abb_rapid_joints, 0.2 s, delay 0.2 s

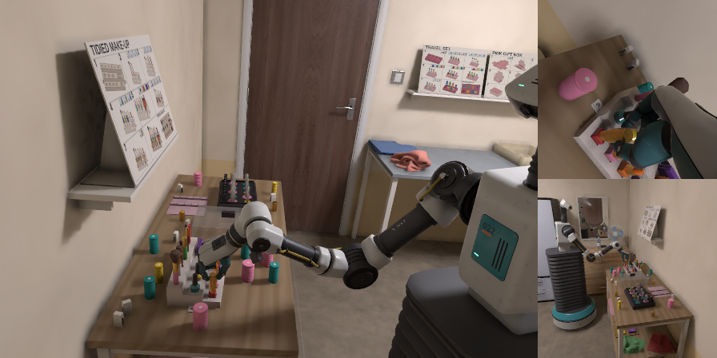R joints 32 14 90 2 -81 -8, 583 -370 88, -1 -26 -97, 100 0 -1, 8, tips 15 30 124, 15 61 126, 6 45 64, -10 42 57, -22 41 52. Torso joints 312. Base. Camera 716 479 751, -28 -88 -39, -96 27 8
MoveAbsJ [31.9,14.4,90.0,2.4,-81.3,-7.6], vmax, fine, tool0;
g_MoveTo 8.2;
Set_thumb [15.1,29.5,124.5];
Set_index [15.4,60.7,125.9];
Set_middle [6.1,44.9,64.5];
Set_ring [-10.0,41.7,57.5];
Set_little [-21.8,41.2,51.9];
Set_torso [312.4];
Set_base [0.0,0.0,0.0];

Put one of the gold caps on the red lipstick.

MoveAbsJ [31.2,14.2,89.0,2.2,-79.5,-7.4], vmax, fine, tool0;
g_MoveTo 0.0;
Set_thumb [15.9,37.6,122.6];
Set_index [16.2,53.7,123.3];
Set_middle [6.1,44.8,64.3];
Set_ring [-10.4,41.2,58.1];
Set_little [-21.2,40.4,52.3];
Set_base [0.0,0.1,0.0];
